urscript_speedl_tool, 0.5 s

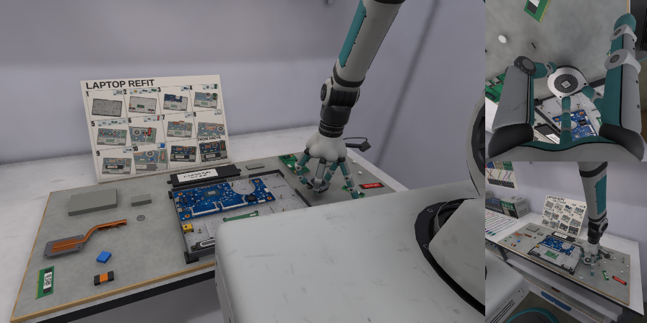R 237 436 628, 0 100 0, -84 0 -55, 59, tips 0 -38 146, 99 -33 140, 22 30 146, -22 30 146, -95 -31 143. Base. Camera 501, 3 52 85, 100 -5 0

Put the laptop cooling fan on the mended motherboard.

speedl(in_tool([-0.080, 0.124, -0.020, 0.01, 0.00, 1.46]), a=5)
rq_move(184)
set_thumb([0.000, 0.000, 0.000])
set_index([0.000, 0.000, 0.000])
set_middle([0.000, 0.000, 0.000])
set_ring([0.000, 0.000, 0.000])
set_little([0.000, 0.000, 0.000])
set_base([0.000, 0.000, 0.000])
